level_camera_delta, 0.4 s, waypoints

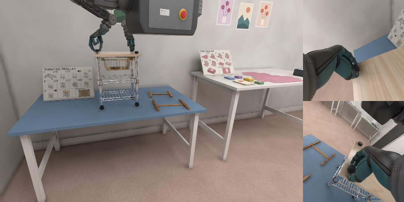R -166 85 1491, 0 100 0, 30 0 -95, 38, tips 15 20 124, 24 73 126, 6 73 125, -10 40 66. L -377 74 1232, 1 100 1, 86 -1 50, 22, tips 16 -26 125, 24 -63 126, 6 -64 125, -10 -43 55. Base. Camera 529, 1 34 94, 100 -2 0

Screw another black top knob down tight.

R500500500500500500499t500500500i500501499m500501500r500501499 L498505498500500500485t502481495i498513496m500507497r500500500 B500500500
